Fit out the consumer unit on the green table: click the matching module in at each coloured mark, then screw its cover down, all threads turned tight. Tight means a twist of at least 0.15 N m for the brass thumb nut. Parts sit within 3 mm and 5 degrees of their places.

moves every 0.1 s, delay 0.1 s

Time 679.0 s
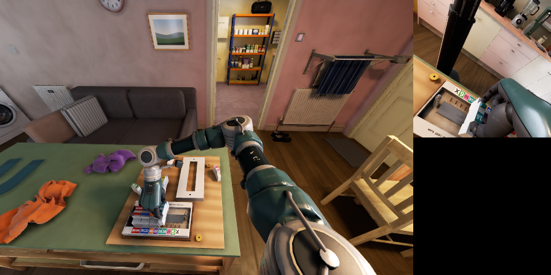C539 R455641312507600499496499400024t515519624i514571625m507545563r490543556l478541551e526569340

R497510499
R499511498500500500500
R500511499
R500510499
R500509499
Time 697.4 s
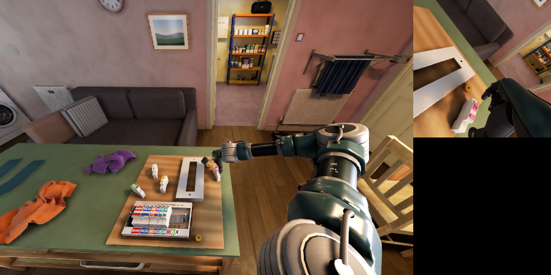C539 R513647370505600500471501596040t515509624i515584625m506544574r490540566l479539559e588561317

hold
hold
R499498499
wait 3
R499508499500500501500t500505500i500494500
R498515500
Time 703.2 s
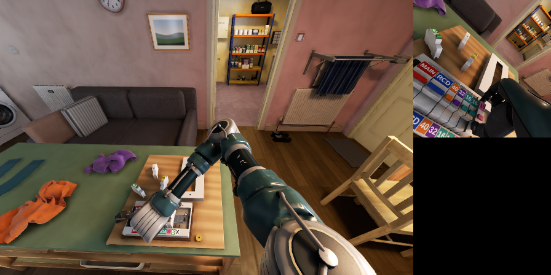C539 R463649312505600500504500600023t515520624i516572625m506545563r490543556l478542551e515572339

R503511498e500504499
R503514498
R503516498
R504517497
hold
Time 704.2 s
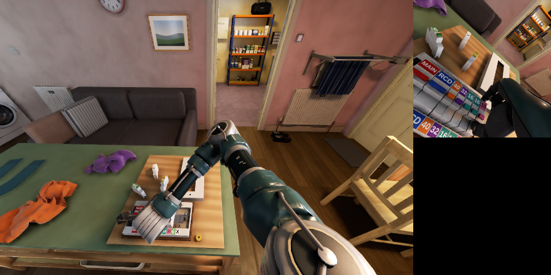C539 R462651313504600500504500600023t515521623i516572625m506545563r490543556l478542551e515573339

R501494499
hold
R500496498
hold
Rt500518496i501484496
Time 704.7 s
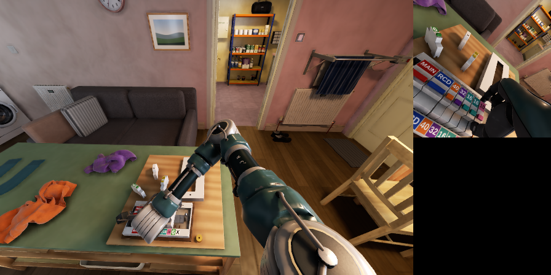C539 R463650312505600500504500600023t516520624i516571625m506545563r490543556l478542551e516572338

R500498498t500506499i500494499
R500500498t500499500i500501500
Rt500499500
Rt500498500i500501500
R500500499t500498500i500501500
R500498499t500495500i500505500m500500502r500499501l500499501
R499490500t500492500i500510500m500499506r500499502l500499504e500491501
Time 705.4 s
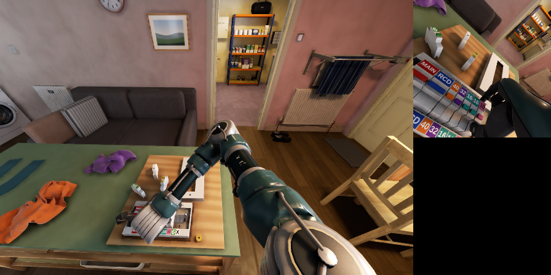C539 R463650312505600500504500600028t516517624i516574626m506545563r490543556l478542551e515573339

R496480501500499500500t499493500i499509500m500498507r500498506l500499503
R486474507500492500500t499496500m500499507r500499504l501499505
R476474514500484500500m500500505r500499506l501499504
R465481522500478500500m500500504r500499505l501499504
R457489526500474500500m500500502e502480501
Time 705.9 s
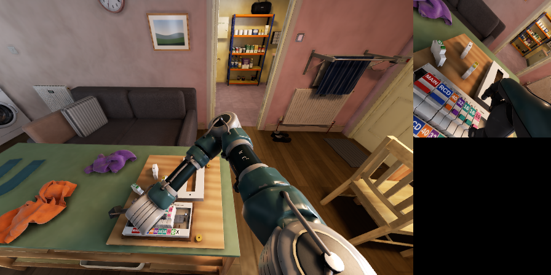C539 R458641316505600500494500600039t515509624i515584626m506543572r490541562l478540557e516565340

R454496528500472500500r500500502e501485501
R453498528500471500500l500500501e499488500
R454500529500471501500e497494499
R454500529500471501500e495495499
R455502528500472501500
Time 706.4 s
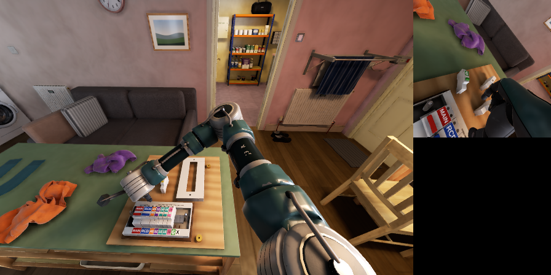C539 R433639332505600502444501583040t515509624i515584626m506543574r490540566l479539560e515557340

R457504526500474501500
R463510521500477501500
R470514517500480501500
R481518510500488501500
R490519504e490511497
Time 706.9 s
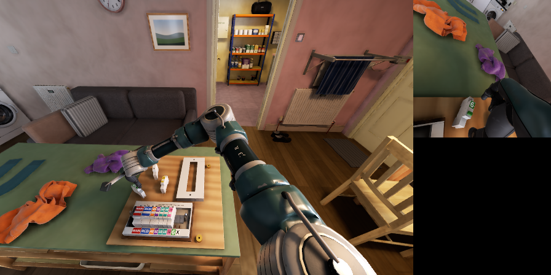C539 R415642343503600502417501556040t515509624i515584626m506543574r490540566l479539560e509559338

R497513499
hold
hold
R500500499
R500501499t500503500i500498499
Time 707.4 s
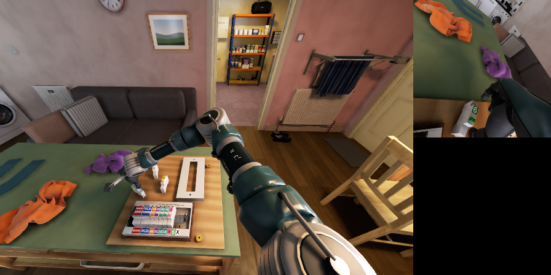C539 R412647344502600502415500553040t515509624i515584626m506543574r490540566l479539560e507561338

R500508499500500499500t500505500i500496499
R501514499i500495500
R501517499t500504500i500495500
R501515498500499500500t500504500i500495500
R501510498i500495500
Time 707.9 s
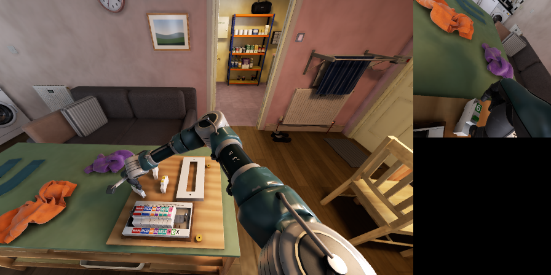C539 R412652344503600502415501553032t515514624i515579625m506543574r490540566l479539560e506564337

R500504498t500503500i500496500
Rt500504500i500496500
Rt500504500i500496500
R500500499t500500501i500501500
Rt501507499i501493499l500500499
R500498499t502516497i502484497m500500497r500500497l501500497
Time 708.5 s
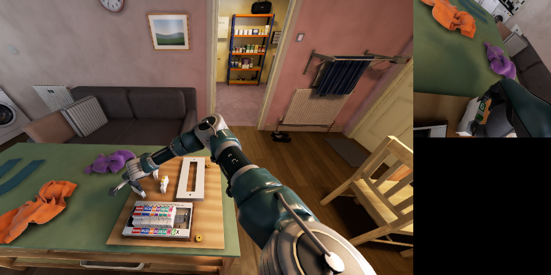C539 R412654344503600502415501552026t515518625i515574625m506543574r490540566l479539560e506566337

R500488498t502523494i503478494
R500475498i502479494m500500497r500500497e503484502
R500461498t501523494i502477493m500500497r500500497l501500498e504474503
R501452498500501500500m500500497l501500498e507469502
R508449494500505500500i503477494m500500497r500500497l500500498e514471503
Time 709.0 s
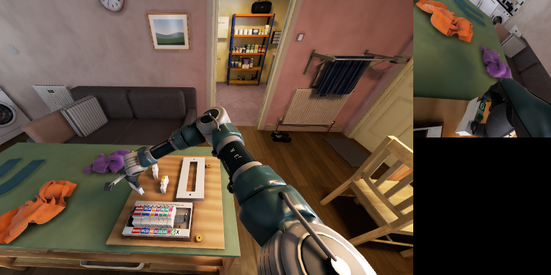C539 R413644344503600502415501552022t515520624i515572625m506543569r490540562l479539556e507561338

R518453488500510500500m500500497r500500497l500500498e519474503
R531466480500517500500e522480503
R542480474500523499500m500500497r500501497l500501498e520485502
R548492470500526499500e518493502
R550497470500527499500e516497502
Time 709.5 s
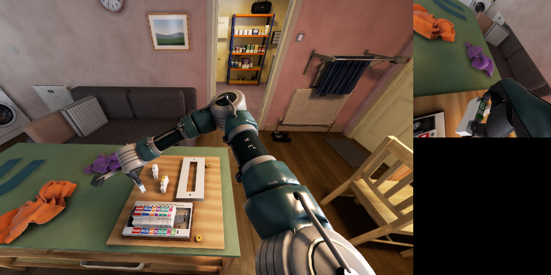C539 R427626336504600502431501573022t515521624i515572625m506543565r490541558l479540553e517548339

R550500469500528499500m500501499r499501499l500501499e511501502
R550500469500528499500e507501501
R550501469500527499500e505503501
R550503470500527499500m500501499r500502499l500501499e503506501
R548508471500527499500e500510502
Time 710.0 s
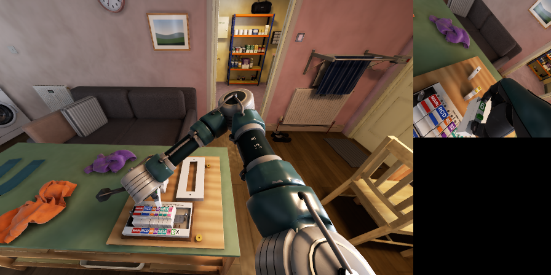C539 R452626322504600500472501596023t515521624i515572625m506544563r490542556l478541551e522548340

R545516473499525499500e498517501
R532525480499518499500
R520532487500510499500
R508531494
R503525497500501499500
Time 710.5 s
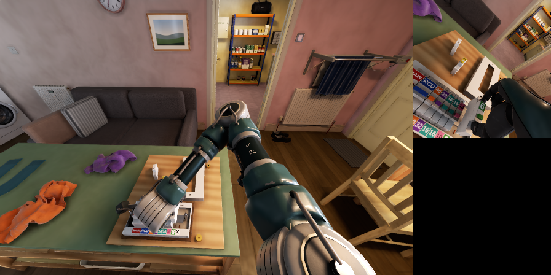C539 R469637312505600498503501600023t515521624i515572625m506545563r490543556l478542551e521557341

R500513499
hold
R500500498
hold
hold
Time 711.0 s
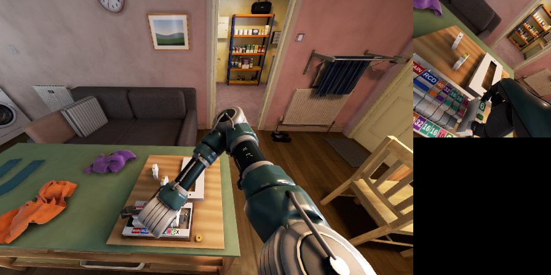C539 R469642312505600498503502600023t515521624i515572625m506545563r490543556l478542551e520562340

R496502499502500501500
R493506499e492503499
R494509499502501501500e492504499
R497510499e496506499
R499511499e497506499
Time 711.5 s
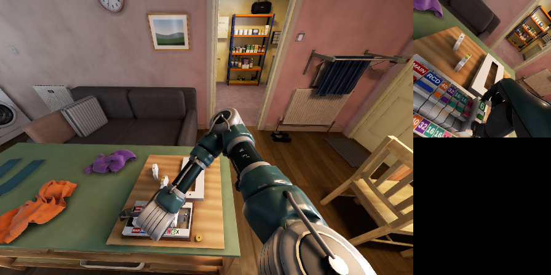C539 R467645312504600500504500600023t515521624i515572625m506545563r490543556l478542551e517563340

R500512498
R499510498
R500508499
R501509499
R502510498
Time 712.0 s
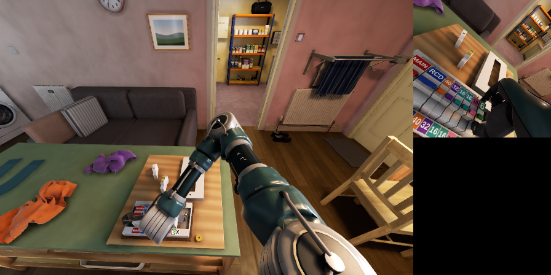C539 R467650312504600500504499600023t515521624i515572625m506545563r490543556l478542551e516566340

R502511497
R502513498
R503515498
R504517497
hold
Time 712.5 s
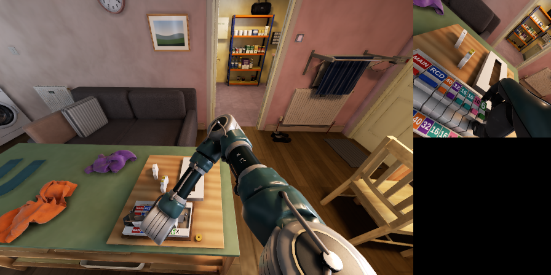C539 R467651313503600501504499600023t514521623i515572625m506545563r490543556l478542551e515568340

hold
R502510498
R502504499
R501499499e498496500
R500495499
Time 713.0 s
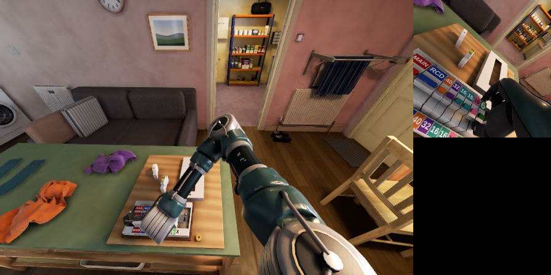C539 R467651313503600500504500600023t514521624i515572625m506545563r490543556l478542551e516568340

R500495498
R500495498
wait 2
R500498498t502518496i502483496
R500499498t500506499i500494499
R500499499t500499500i500501500
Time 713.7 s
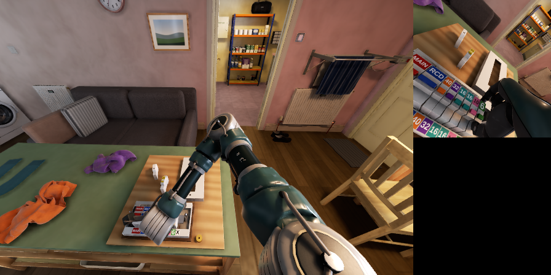C539 R467651312504600500504499600023t515520624i515572626m506545563r490543556l478542551e515567339

Rt500498500i500501500
Rt500498500i500501500
R500498499t500498500i500502500
R499490499t500495500i500505500m500499502r500499501l500499501
R497479502500499500500t500492500i500509500m500499505r500499502
